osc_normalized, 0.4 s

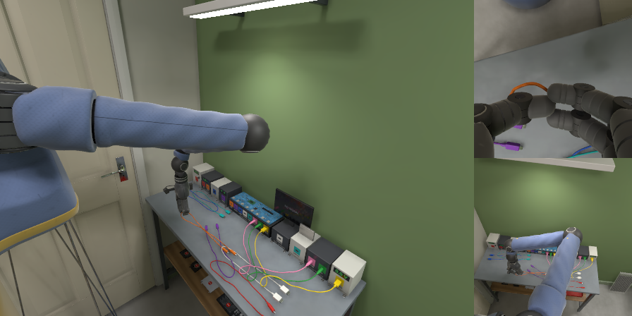R 591 -59 85, 0 1 -100, 45 89 1, 0, tips 0 -9 159, 15 3 160, -15 4 160. Base. Camera 37 -882 814, 69 60 -41, 66 -75 1

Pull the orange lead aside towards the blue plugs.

[0.023, 0.325, -0.078, -0.003, 0.003, 0.164, 1.00, 0.000, 0.000, 0.000, 0.000, 0.000, 0.000, 0.000, 0.000, 0.000, 0.000, 0.000, 0.000]
